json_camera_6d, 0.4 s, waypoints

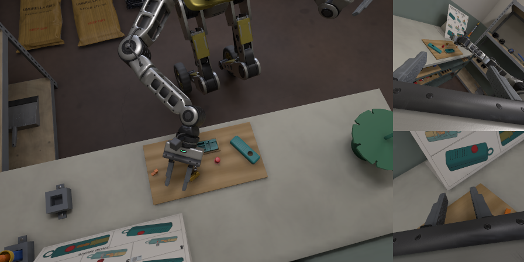R -60 158 790, -24 96 13, -97 -25 7, 42. L 428 -391 764, -66 74 -14, -71 -68 -18, 110. Camera 869, 2 -34 -94
{"right": {"position": [-0.060, 0.158, 0.790], "rotation": [-0.101, 0.108, -0.989, -0.965, -0.251, 0.072], "gripper": 0.042}, "left": {"position": [0.428, -0.391, 0.764], "rotation": [0.224, 0.021, -0.974, -0.713, -0.678, -0.179], "gripper": 0.110}}

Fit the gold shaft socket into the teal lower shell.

{"right": {"position": [-0.029, 0.142, 0.800], "rotation": [-0.381, 0.217, -0.899, -0.791, -0.580, 0.195], "gripper": 0.042}, "left": {"position": [0.428, -0.391, 0.764], "rotation": [0.224, 0.021, -0.974, -0.713, -0.678, -0.179], "gripper": 0.110}}
